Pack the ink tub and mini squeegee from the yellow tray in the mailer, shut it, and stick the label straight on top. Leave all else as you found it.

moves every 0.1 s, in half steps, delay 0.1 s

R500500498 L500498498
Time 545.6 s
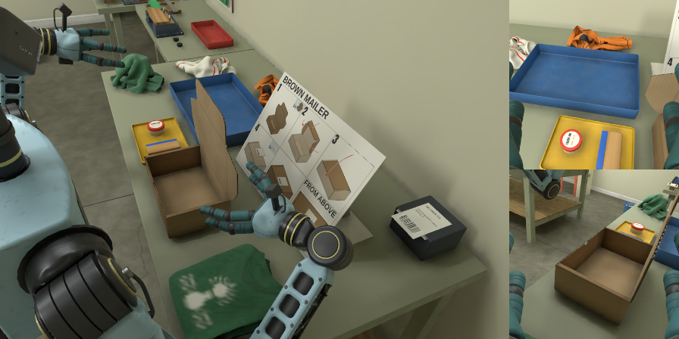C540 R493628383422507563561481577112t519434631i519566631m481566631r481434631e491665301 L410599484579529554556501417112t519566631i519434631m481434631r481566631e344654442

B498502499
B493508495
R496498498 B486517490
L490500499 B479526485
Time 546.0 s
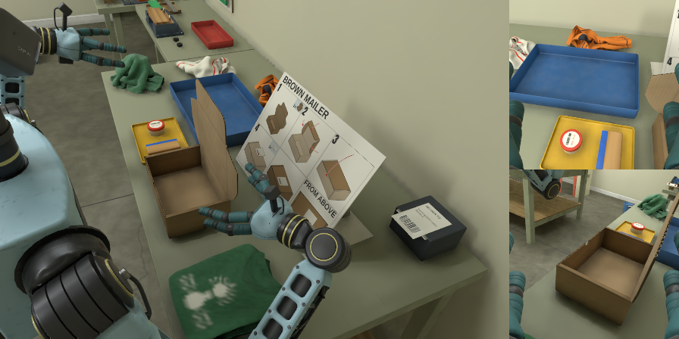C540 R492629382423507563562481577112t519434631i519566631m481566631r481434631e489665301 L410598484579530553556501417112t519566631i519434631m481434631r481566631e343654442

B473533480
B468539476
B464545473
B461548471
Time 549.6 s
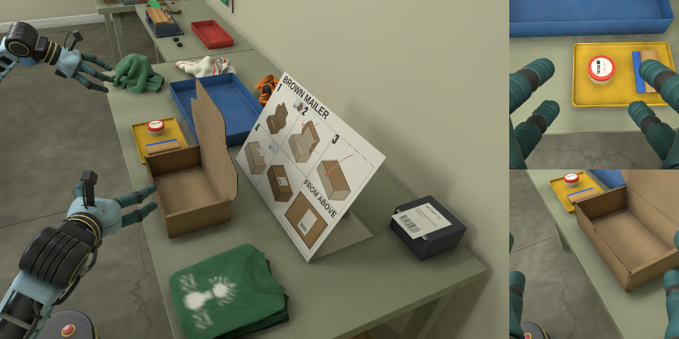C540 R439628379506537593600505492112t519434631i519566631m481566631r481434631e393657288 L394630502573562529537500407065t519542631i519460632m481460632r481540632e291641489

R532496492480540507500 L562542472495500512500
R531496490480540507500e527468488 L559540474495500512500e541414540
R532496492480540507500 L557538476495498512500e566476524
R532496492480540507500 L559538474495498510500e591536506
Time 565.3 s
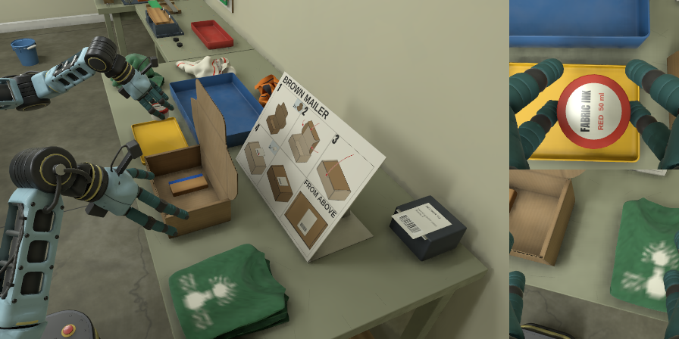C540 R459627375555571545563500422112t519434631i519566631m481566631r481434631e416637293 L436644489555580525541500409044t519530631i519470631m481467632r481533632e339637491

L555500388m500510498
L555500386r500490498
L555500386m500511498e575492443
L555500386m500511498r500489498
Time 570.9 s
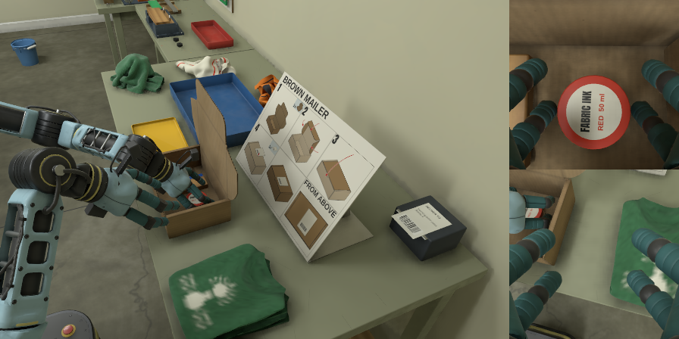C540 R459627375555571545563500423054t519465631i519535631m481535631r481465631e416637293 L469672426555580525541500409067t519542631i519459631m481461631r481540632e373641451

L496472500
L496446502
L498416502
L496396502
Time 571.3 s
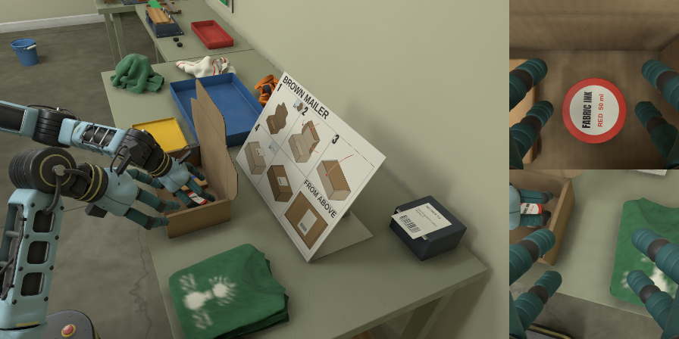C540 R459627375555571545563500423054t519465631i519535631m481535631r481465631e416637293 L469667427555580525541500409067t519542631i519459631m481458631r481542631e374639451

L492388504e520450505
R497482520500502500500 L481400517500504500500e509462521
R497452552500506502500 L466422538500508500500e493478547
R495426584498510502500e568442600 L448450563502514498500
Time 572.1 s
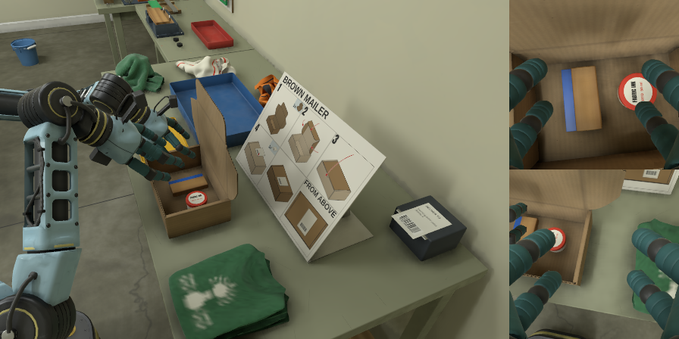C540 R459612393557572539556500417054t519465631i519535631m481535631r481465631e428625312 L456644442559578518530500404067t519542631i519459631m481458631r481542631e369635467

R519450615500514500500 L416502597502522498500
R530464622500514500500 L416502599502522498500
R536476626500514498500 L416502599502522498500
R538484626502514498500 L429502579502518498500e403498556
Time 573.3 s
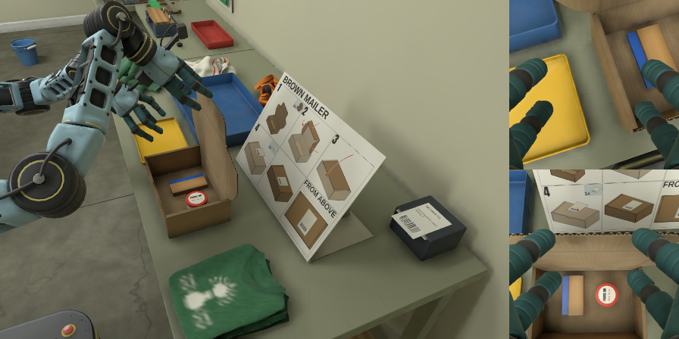C540 R470601435562573528541500409054t519465631i519535631m481535631r481465631e423602356 L435644466564576507511500401067t519542631i519458631m481458631r481542631e339640490

hold
R500500494 L500500496
L500500494
R500498494
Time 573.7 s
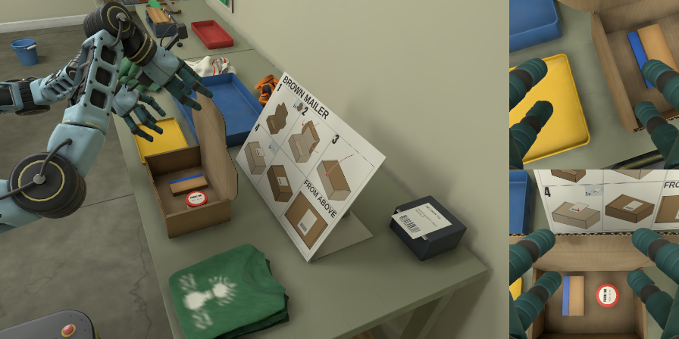C540 R471602435562573528541500409054t519465631i519535631m481535631r481465631e423602356 L435645466564576507511500401067t519542631i519458631m481458631r481542631e339640490

hold
R500498496
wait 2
R516526505 L512508501t500495500i500505500m500505500r500495500
R531550516 L524514504
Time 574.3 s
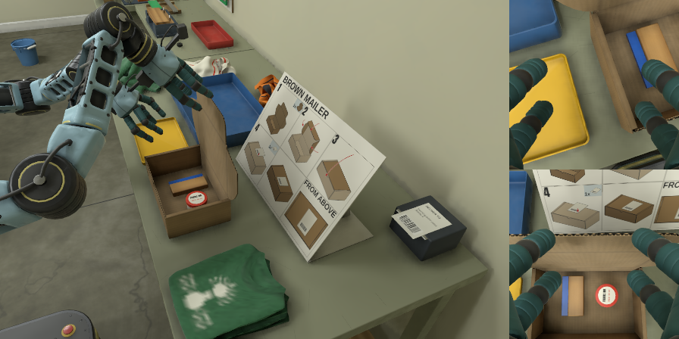C540 R471602435562573528541500409054t519465631i519535631m481535631r481465631e423602356 L435645466564576507511500401067t519542631i519458631m481458631r481542631e339640489

R539560520 L535522508t500495500m500505500r500495500
R535550516502500498500 L535526508t500497500i500504500m500504500r500496500
R516532505507500486500 L524536504500500500500t500489499i500516498m500517498r500484498
R498516494514500471500e520540461 L512546501t500495499i500507499m500507499r500493499e501510492
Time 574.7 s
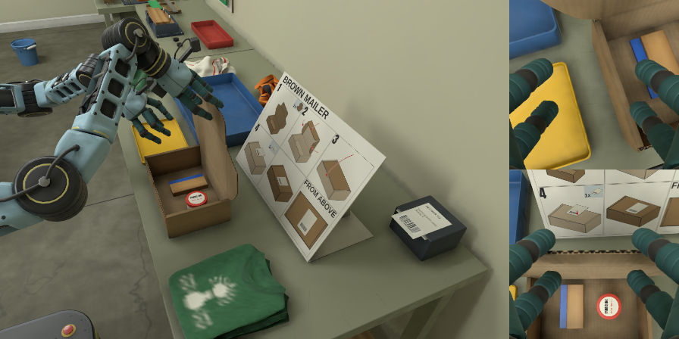C540 R477610438562573528541500409054t519465631i519535631m481535631r481465631e423605358 L440648468564577507511500401057t519537631i519463631m481463631r481537631e342641488

R483508489518500461500 L504546498t500501500i500499500m500499500r500501500e490516495
R481510487519500457500i500501500 L502538498
R481512489519500457500m500501500 L500524498
R481514489519500457500
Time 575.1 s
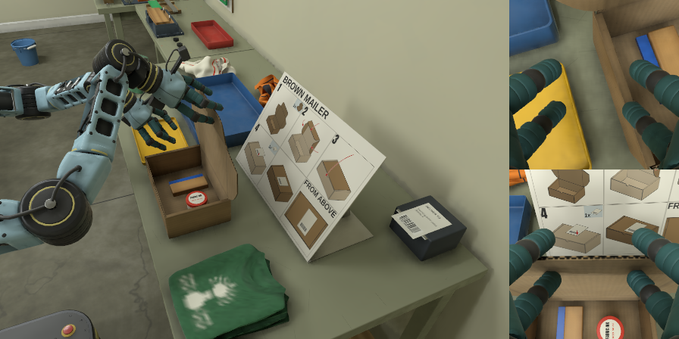C540 R476612438575557534541500409054t519464631i519535631m481535631r481465631e426613350 L442656468564577507511500401050t519534631i519468631m481468631r481533631e340643487

R481516489519500457500
R483518491519500457500r500499501e498562468
R485520491519500457500e489578477
R485522491519500459500m500502501e479590481 Lr500503501
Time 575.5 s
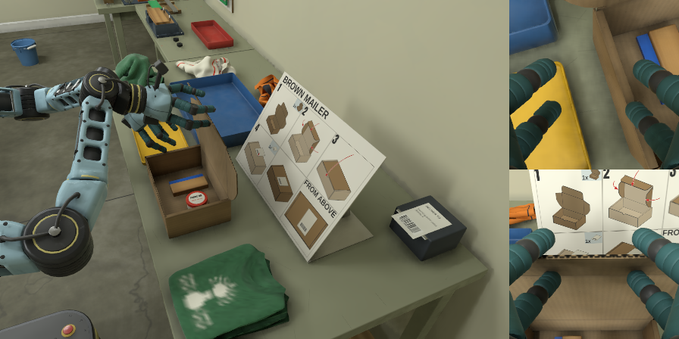C540 R472613436587531539541500409055t519464631i519535631m481535631r481465631e427621343 L442656468564576507511500401054t519535631i519465631m481465631r481534631e340644487

R479528489516500465500t499500500e473588484
R475536488512500475500e471580486 Lr500504501
R475550488507500486500i500501500e469574486
R477560487i500501500m500499500r500501500e467570490
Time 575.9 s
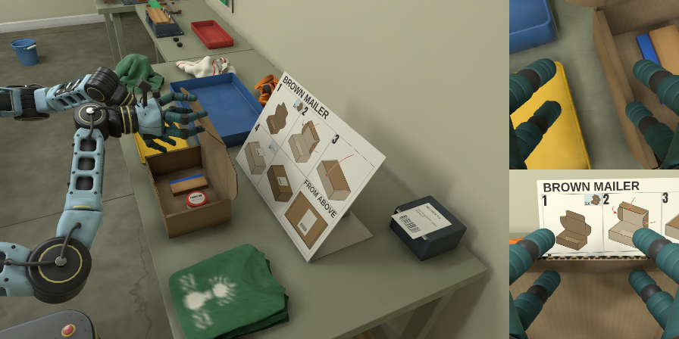C540 R469616435591509541541500409055t519464631i519536631m481537632r481464631e424636340 L442656468564576507511499401054t519535631i519465631m481465631r481534631e340644487

R483562489496502506500e468560496 Lr500504501
R487560491493502516500 Lr500505501
R492552495488500529500
R498548496484500537500
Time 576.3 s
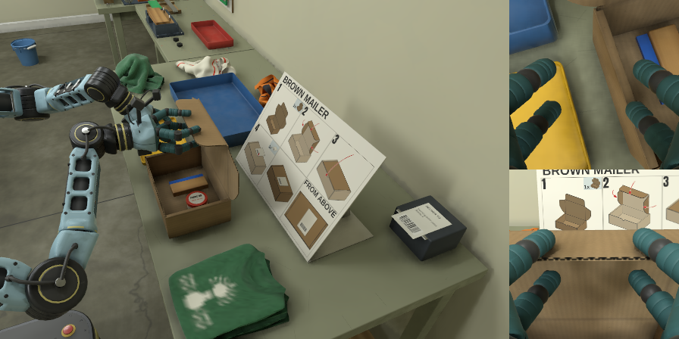C540 R465625433591510541541500409055t518464631i519536631m481536632r481464632e419646339 L442656468564576507511499401054t519535631i519465631m481465631r481534631e340644487

R504542500481500541500
R504536500481500541500 Lr500505501
R479518489486500529500e501492514
R450502473493500516500e500502496 L500502498r500506500
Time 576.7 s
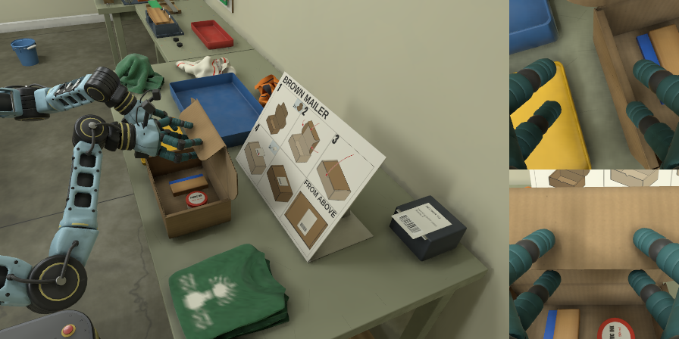C540 R465633433586534539541500409055t518464631i519536631m481536632r481464631e418646342 L442656468564576507511499401054t519535631i519465631m481465631r481535631e340644487

R439492458496498506500e500510476 L498482498502500500500
R450492443498494504500e501514456 L496460500502500496500
R485496419496484504500e505512416 L495446508503502488500r500502500
R520500397496476506500i500499500e504508375 L495450516503504482500r500497500
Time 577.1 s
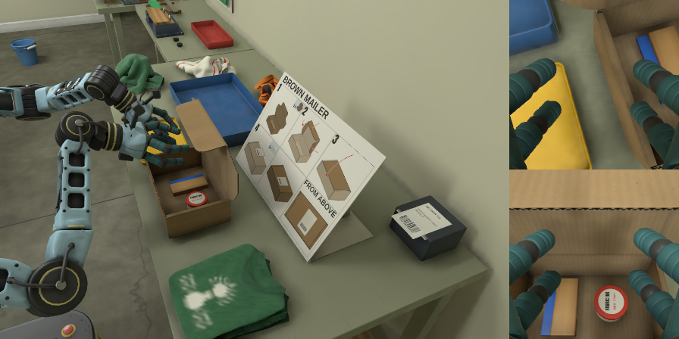C540 R457634427582541539543500410056t518464631i519536631m481536632r481464631e418647339 L442654468565576507511499401054t519535631i519465631m481465631r481539631e340643487

R545506383496470506500e499498352 L500462524502504476500
R559510382494468506500e490488346 L502470528502504474500
R569514393494470506500e485476359 L504474532502504472500r500498500
R582520405496472506500e483468381 L502474534502504472500
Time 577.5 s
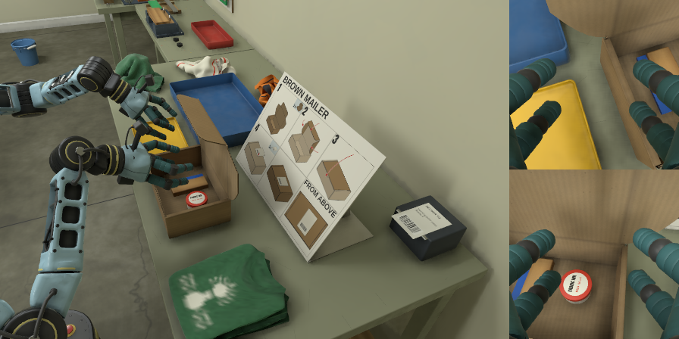C540 R462635409573546550557500418055t518464631i519536631m481536632r481465631e418648315 L442647472574567506509500400054t519536631i519465631m481465631r481537631e336642490

R595526420496476506500e486466409 L502476534502504472500
R598528432498480504500 L502476534502504472500
R571520453498486502500 L501484522503502480500
R537510476500494500500
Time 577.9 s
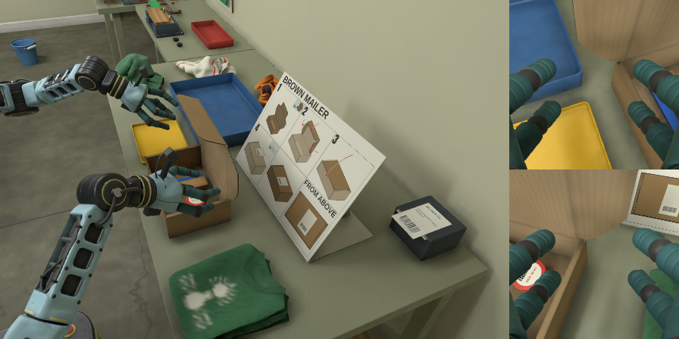C540 R478640395563550560569500428055t518464631i519535631m481536632r481465631e415643298 L443642478584554505506500400054t519536631i519465631m481465631r481536631e329643492

L498496504
hold
L498498500
hold
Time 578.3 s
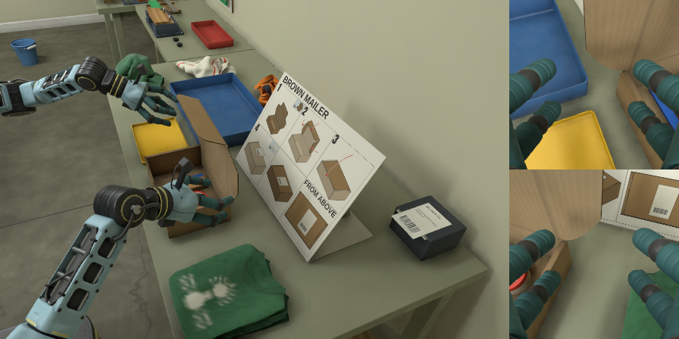C540 R482641392561550562571500430055t518464631i519535631m481536632r481465631e415641296 L443641480586550505506500400054t519536631i519465631m481465631r481536631e327643492

hold
hold
hold
R496498500
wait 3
R511510521 L524512493
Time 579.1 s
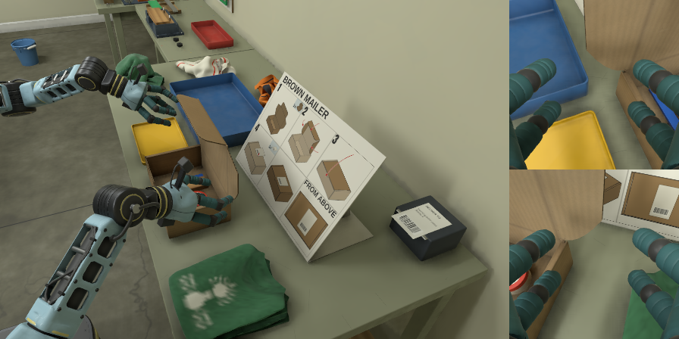C540 R482641393561550561571500429055t518464631i519535631m481536632r481465631e415642296 L443641480586550505506500400054t519536631i519465631m481465631r481536631e327643492

R523522545 L549524487
R532532562 L567532482
R532534566 L571532480
R522526559 L559526476
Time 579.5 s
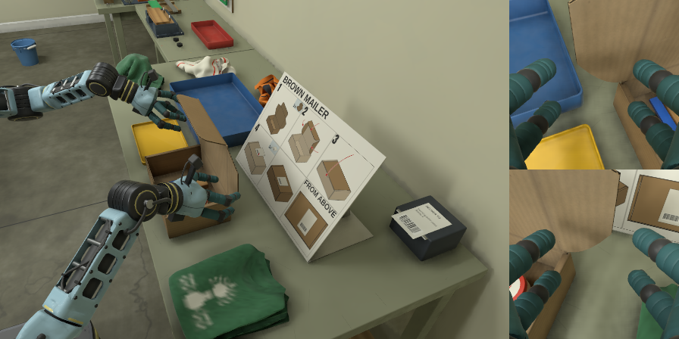C540 R487645400561550561571500430055t518464631i519535631m481536632r481465631e417643302 L452645478586551505506500400054t519536631i519465631m481465631r481536631e333645489

R509516548500502500500 L543516475500498498500
R494508530500516500500 L518508475500484498500
R483502515500530500500 L499502476500470500500
R474500506500542498500 L487500477502458500500
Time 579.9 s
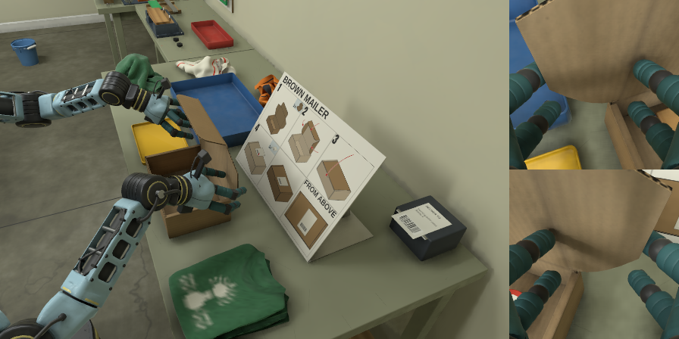C540 R488648408564551558567500426056t518464631i519536631m481536632r481465631e419646312 L459648474586550509511500401055t519536631i519464631m481465631r481536631e341647484

R472498504500546498500e495520544 L483498477502454500500e530518466
R470498506500548498500i500497500e495516552 L484498475500452498500
R466498508500544500500t501500500i500496500 L484498471500456498500i500504500
R459498511i500494500 L482498461i500505499
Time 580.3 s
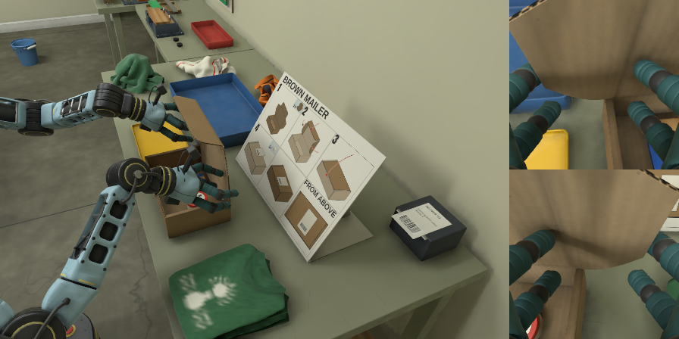C540 R484648408577550540546500411059t518464631i519540631m481536632r481465631e417649319 L456648471581550531536500407059t518536631i519461631m481465631r481536631e345651478

R451498513500508500500i500493500 L477498455500492500500i500507499
R447496513500484498500i500491500 L475498451500516500500i500509499
R449498513500468498500i500489500 L473498454500532500500i500511500
R454500509500458500500i500488499 L475498459500542500500i500511500
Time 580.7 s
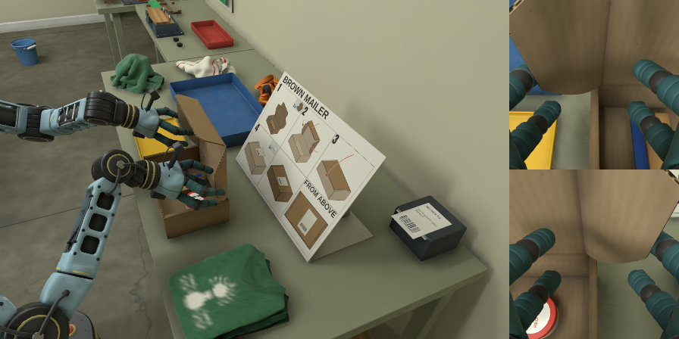C540 R477648410578550538543500410060t519464631i519541631m481536632r481465631e416651322 L453648464580550533539500408060t519536631i519460631m481465631r481536631e347653475

R458500507500454500500i500489499e498492442 L476500465500546500500i500511500
R462500504500452500500i500490499 L478500469500548500500e458486539
R464500506500452500500 L480500469500548500500e462480538
R467500510500452500500 L486500467500548500500
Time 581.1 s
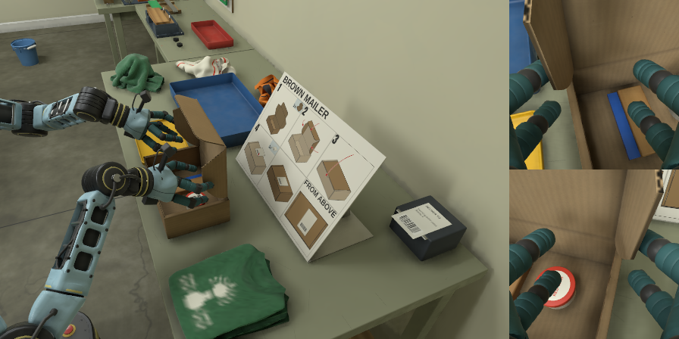C540 R470648412565550557566500425053t519464631i519534631m481536632r481465631e415651313 L449648458586550511513500401054t519536631i519466631m481465631r481536631e340653480

R469502516500452500500 L492504464500548500500
R475504524500452500500i500496500 L502506466500548500500
R482506525500456502500 L506506470500544500500i500504499
R489504519502468502500i500497500 L507504480500532500500
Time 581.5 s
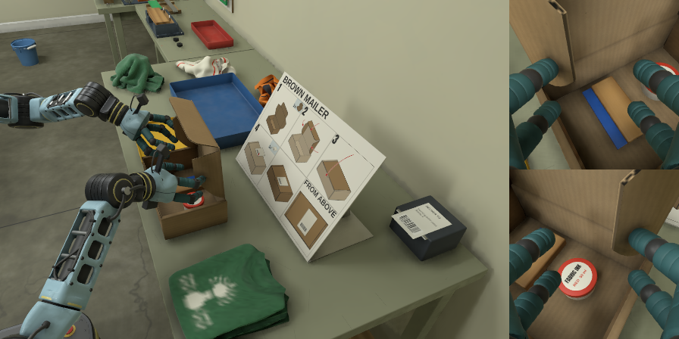C540 R465649415547550573584499446052t519464631i519533631m481536632r481465631e416648307 L449649451586550487485500401053t519536631i519467631m481465631r481536631e335650485

Li500503499
Ri500498500 Li500502500
R498500500500498500500i500499500 Li500501500
Ri500500499 Li500501500
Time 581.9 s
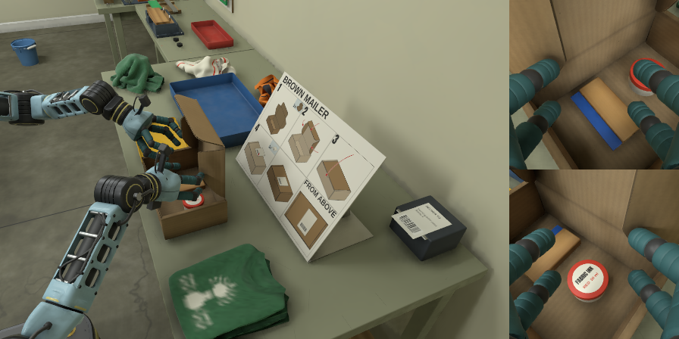C540 R464649417539550578589501455052t519464631i519532631m481536632r481465631e417646306 L449650449584550478475501403052t519536631i519467631m481465631r481536631e335648486

Li500501500
R495496486500504506500t500489500i500513500m500511500r500489500 L486496507494496504500t500511500i500487501m500488500r500511500
R492488460503512518500t500477500i500529500m500523500r500477500 L465488520485488509500t500523500i500471500m500476500r500523500
R488478441506520528500t500477500i500534498m500523499r500476499 L448478531475480514500t500523500i500466498m500476500r500523500
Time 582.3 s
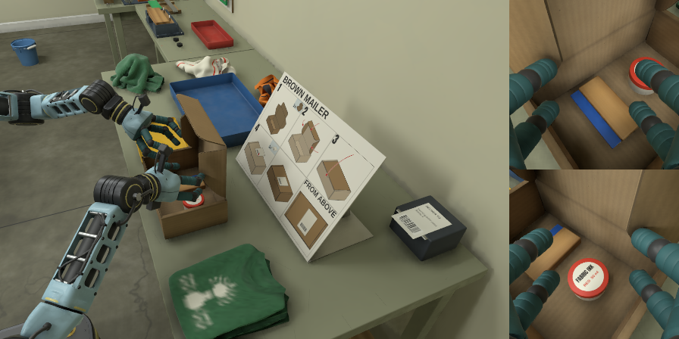C540 R463649416539550577589502454062t519460631i519538631m481540632r481461632e417646306 L448649450584551478476498403062t519540631i519462631m481461631r481540631e335648486

R490470435506524534500i500530496r500483499 L444470536471476516500i500470496
R495460444506524536500i500513497m500508499 L454462533469476518500i500487497
R501450458508524536500i500499501 L470450530469476520500i500501501
R508442471508526536500i500493502 L486442527467476520500i500507502m500499500e521474511
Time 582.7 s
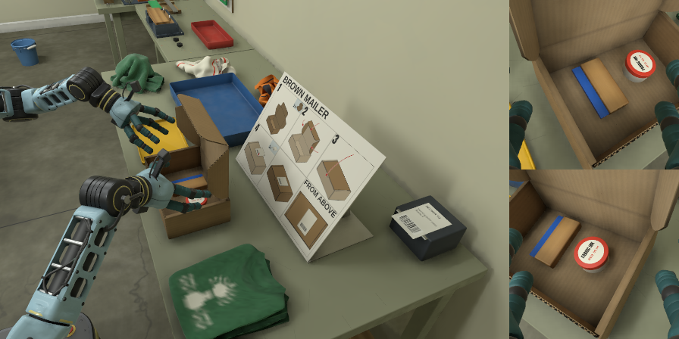C540 R462644406539555574579521443112t519440631i519568629m481559631r481441631e415645300 L440644456581554480490480403112t518560631i519432629m481440631r481559631e329646489

R513436479508526536500i500493502 L493436522469474520500i500507502
R513434483506524536500e528470524 L497434520469474518500
R513432485506524536500 L497432520469474518500
R515434487506526536500 L501434520469474518500
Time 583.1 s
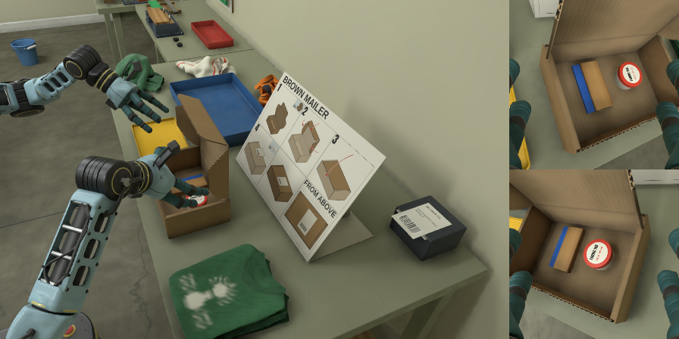C540 R465633402537560571564539433105t519440631i519561631m481560631r481440631e418641302 L439634460578560481508461408105t518560631i519439631m481440631r481560631e334642491

R519438489508526536500 L505438522469476518500i500501500
R526446494508524534500 L513446523469476518500
R534454500508524534500i500499500 L522454525469476518500
R544464505508526534500 L534462528469474518500
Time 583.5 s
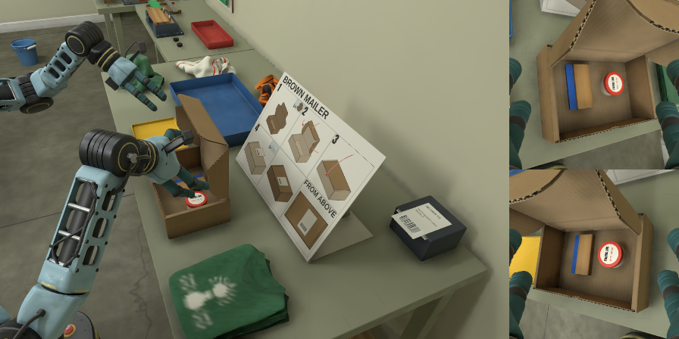C540 R468623400534564568543554428105t519440631i519561631m481560631r481440631e423636308 L440624464574565480526446420104t519560631i519440631m481440631r481560631e341637490

R553472513508526536500 L544472531469474518500
R559480518508526536500 L554480533471474516500
R564486522506524534500 L558486532471474516500
R553492519506520528500 L550492527477478513500
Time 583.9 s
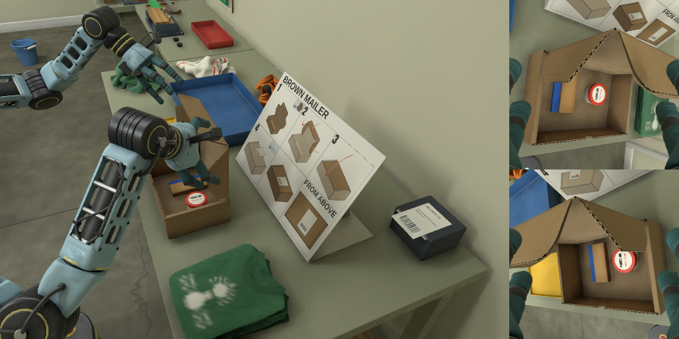C540 R478619403530569567519564426104t519440631i519560631m481560631r481440631e427630317 L448619470569569479543436436104t519560631i519440631m481440631r481560631e351632487

R533494510 L529494516
L510496505494494502500
hold
R496498498500502498500
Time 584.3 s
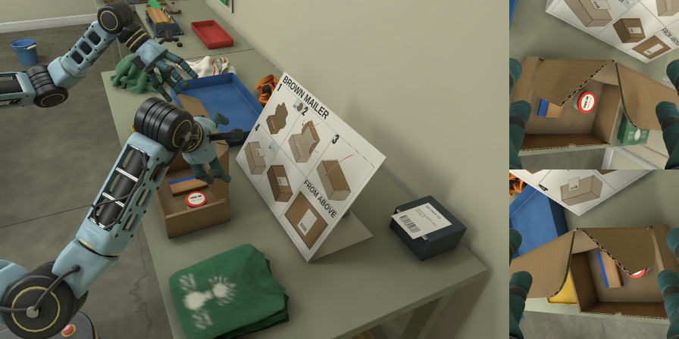C540 R484618405527570566507567426104t519440631i519560631m481560631r481440631e429626323 L454618472567571477551434445104t519560631i519440631m481440631r481560631e357628484

hold
hold
hold
hold
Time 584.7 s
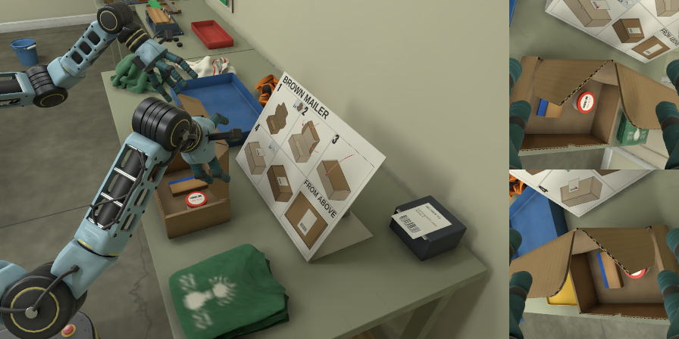C540 R484618405528570565507567426104t519440631i519560631m481560631r481440631e429626323 L454618472567570478551434446104t519560631i519440631m481440631r481560631e357628484

L498498500
L498496502
hold
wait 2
R511522519 L521522491
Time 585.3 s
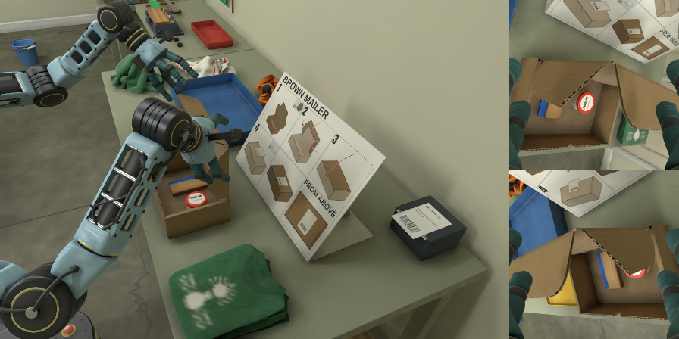C540 R484618405528570565507567426104t519440631i519560631m481560631r481440631e429626323 L454618473568570478551434445104t519560631i519440631m481440631r481560631e357628484

R521542543500500502500 L543542481500500502500
R516548557 L552550469
R504538558 L546538461
R489520555 L533520454
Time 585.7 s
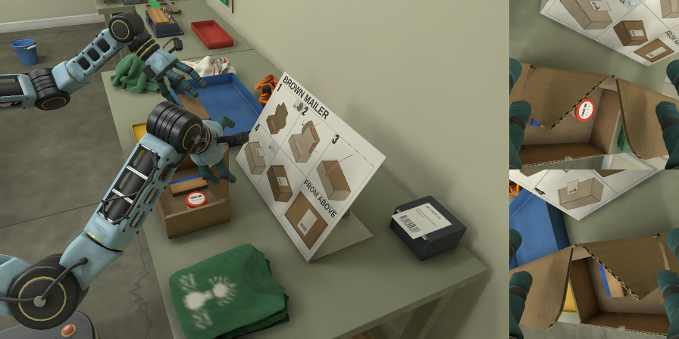C540 R487625412527571565506567426104t519440631i519560631m481560631r481440631e428627327 L461625470567571477552434446104t519560631i519440631m481440631r481560631e360628481

R483510547 L525508452
R480510535502500496500 L513512459500498496500
R477520521502500494500m500499500 L502520468502498494500
R468522504505500490500e493532476 L482522475503500490500
